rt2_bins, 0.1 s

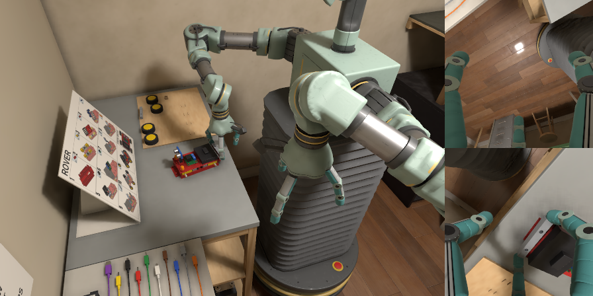R 359 -113 40, -5 -1 -100, 99 16 -5, 86, tips 0 -49 146, 45 25 147, -45 25 147. L 332 370 313, 0 0 -100, 0 -100 0, 142, tips 0 82 147, 71 -41 147, -71 -41 147. Base. Camera 596 734 825, -20 -72 -67, -96 28 -2

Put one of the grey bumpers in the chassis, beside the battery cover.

0 128 127 128 128 128 128 128 128 128 128 127 128 128 129 128 128 128 128 128 128 128 128 0 128 128 128 128 128 128 128 128 128 128 128 128
